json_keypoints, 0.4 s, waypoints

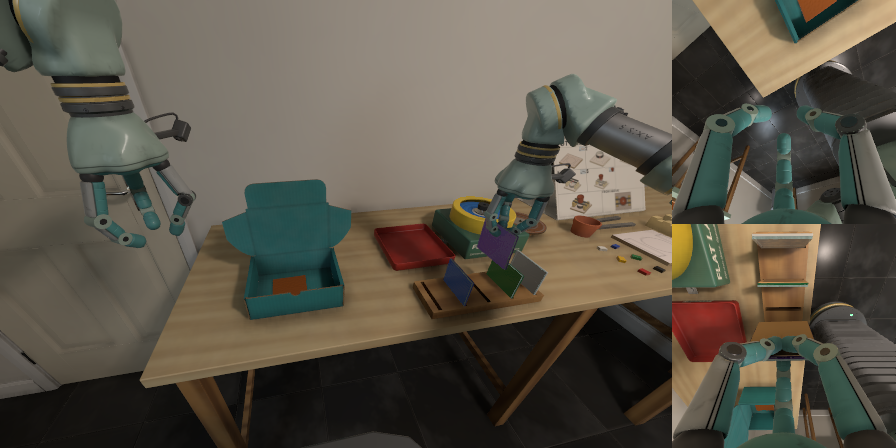R 489 -446 196, 0 1 -100, -86 50 0, 4, tips 0 -10 145, 6 1 145, -12 6 147. L 450 183 295, 0 0 -100, 0 -100 0, 35, tips 0 26 147, 22 -12 146, -22 -13 147. Camera 114 -17 482, 84 -15 -52, -18 -98 0
{"right": {"points": [488.8, -446.2, 315.9, 499.0, -451.6, 195.8, 478.5, -439.7, 195.9], "thumb": [0.0, -9.9, 144.8], "index": [6.1, 0.6, 145.2], "middle": [-12.0, 6.2, 146.6]}, "left": {"points": [450.3, 182.6, 414.9, 450.0, 155.5, 294.8, 450.0, 210.2, 294.9], "thumb": [0.0, 25.6, 146.8], "index": [22.0, -12.5, 146.5], "middle": [-21.7, -12.6, 146.5]}}

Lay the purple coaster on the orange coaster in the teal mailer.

{"right": {"points": [495.6, -416.4, 316.7, 506.6, -414.4, 196.8, 486.7, -412.2, 196.7], "thumb": [0.0, -1.9, 140.2], "index": [-8.9, -4.0, 136.2], "middle": [5.4, -2.9, 136.5]}, "left": {"points": [450.0, 183.1, 415.0, 449.8, 155.5, 295.0, 449.7, 210.6, 295.0], "thumb": [0.0, 25.7, 146.9], "index": [22.3, -12.7, 146.6], "middle": [-22.0, -12.9, 146.7]}}
